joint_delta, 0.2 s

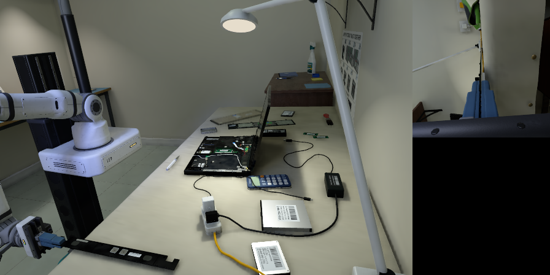R joints 86 70 109 90 90 -90, 311 -417 7, 100 7 0, 0 -1 -100, 1. Torso joints 454. Base. Camera 962 -798 505, -39 85 -35, 92 39 -9

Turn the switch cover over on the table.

R500476517500501542501 B500500500
